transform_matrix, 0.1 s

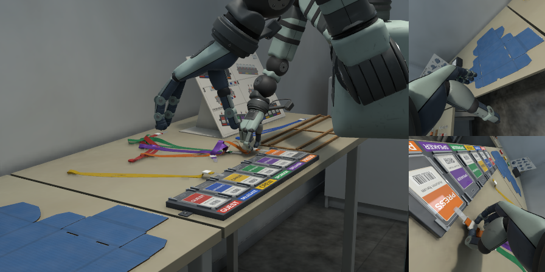R 340 -323 15, 0 -1 -100, 40 92 -1, 8, tips 14 24 91, 15 51 93, 5 38 53, -8 36 47. L 327 456 271, 0 0 -100, -100 0 0, 81, tips 13 10 103, 18 -89 104, 3 -90 105, -11 -90 102. Base. Camera 173 1155 427, 20 -95 -24, -98 -20 -2
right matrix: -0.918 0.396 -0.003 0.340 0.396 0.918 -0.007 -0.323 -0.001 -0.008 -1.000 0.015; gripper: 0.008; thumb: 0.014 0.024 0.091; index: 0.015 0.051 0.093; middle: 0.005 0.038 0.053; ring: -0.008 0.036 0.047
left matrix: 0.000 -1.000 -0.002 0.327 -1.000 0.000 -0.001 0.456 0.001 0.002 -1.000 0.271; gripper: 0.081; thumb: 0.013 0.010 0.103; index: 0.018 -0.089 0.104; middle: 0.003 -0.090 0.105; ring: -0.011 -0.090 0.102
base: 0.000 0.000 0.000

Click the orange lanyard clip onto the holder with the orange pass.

right matrix: -0.918 0.397 -0.002 0.340 0.397 0.918 -0.007 -0.323 -0.001 -0.008 -1.000 0.014; gripper: 0.000; thumb: 0.015 0.031 0.088; index: 0.016 0.044 0.089; ring: -0.008 0.037 0.047
left matrix: 0.000 -1.000 -0.003 0.327 -1.000 0.000 -0.001 0.456 0.001 0.003 -1.000 0.271
